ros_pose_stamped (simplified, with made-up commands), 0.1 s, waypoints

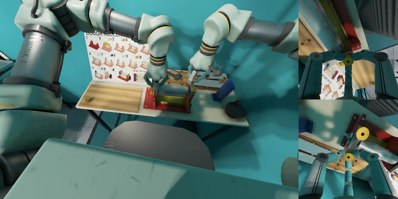R 499 -141 152, 0 0 -100, 2 100 0, 19, tips 0 -17 146, 16 9 146, -15 9 146. L 424 39 139, 0 0 -100, -99 -14 0, 19, tips 0 18 132, 15 -9 132, -16 -8 132. Base. Camera 97 13 514, 56 10 -83, 18 -98 0
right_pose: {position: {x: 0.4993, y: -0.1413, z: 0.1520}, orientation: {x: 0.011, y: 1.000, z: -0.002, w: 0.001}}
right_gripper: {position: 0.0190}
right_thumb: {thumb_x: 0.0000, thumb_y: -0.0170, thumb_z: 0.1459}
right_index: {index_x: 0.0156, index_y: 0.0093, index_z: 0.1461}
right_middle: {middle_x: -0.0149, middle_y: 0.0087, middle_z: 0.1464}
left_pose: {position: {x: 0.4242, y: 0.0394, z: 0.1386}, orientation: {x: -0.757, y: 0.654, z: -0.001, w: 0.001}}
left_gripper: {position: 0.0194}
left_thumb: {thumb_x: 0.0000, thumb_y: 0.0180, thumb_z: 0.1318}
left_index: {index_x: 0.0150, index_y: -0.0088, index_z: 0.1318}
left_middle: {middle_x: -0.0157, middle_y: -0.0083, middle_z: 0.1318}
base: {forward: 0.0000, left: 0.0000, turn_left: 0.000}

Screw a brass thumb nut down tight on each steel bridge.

right_pose: {position: {x: 0.4986, y: -0.1409, z: 0.1522}, orientation: {x: 0.309, y: 0.951, z: 0.000, w: 0.000}}
right_gripper: {position: 0.0044}
right_thumb: {thumb_x: 0.0000, thumb_y: -0.0116, thumb_z: 0.1434}
right_index: {index_x: 0.0066, index_y: 0.0048, index_z: 0.1416}
right_middle: {middle_x: -0.0059, middle_y: 0.0047, middle_z: 0.1419}
left_pose: {position: {x: 0.4242, y: 0.0389, z: 0.1385}, orientation: {x: -0.527, y: 0.850, z: 0.000, w: 0.000}}
left_gripper: {position: 0.0046}
left_thumb: {thumb_x: 0.0000, thumb_y: 0.0145, thumb_z: 0.1298}
left_index: {index_x: 0.0105, index_y: -0.0053, index_z: 0.1288}
left_middle: {middle_x: -0.0102, middle_y: -0.0063, middle_z: 0.1288}
base: {forward: 0.0000, left: -0.0001, turn_left: 0.001}
